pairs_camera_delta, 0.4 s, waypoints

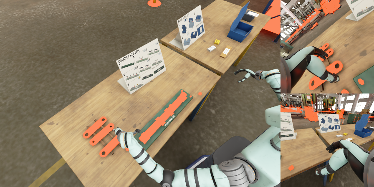R 705 -118 1154, -65 42 64, 4 -81 58, 67, tips 12 -1 104, 18 79 105, 3 79 105. L -115 259 1002, 10 47 88, 77 52 -37, 67, tips 13 0 104, 17 -79 106, 3 -79 105. Base. Camera 1916, 0 -59 -81

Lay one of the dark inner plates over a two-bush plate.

R: position x=+0 y=+0 z=+0 grip=+1 thumb thumb_x=+0 thumb_y=+0 thumb_z=+0 index index_x=+0 index_y=+0 index_z=+0 middle middle_x=+0 middle_y=+0 middle_z=+0 | L: position x=-67 y=+39 z=+0 rotation rx=-7.2 ry=-2.8 rz=+5.1 thumb thumb_x=+0 thumb_y=+0 thumb_z=+1 index index_x=+0 index_y=+0 index_z=+0 middle middle_x=+0 middle_y=-1 middle_z=-1
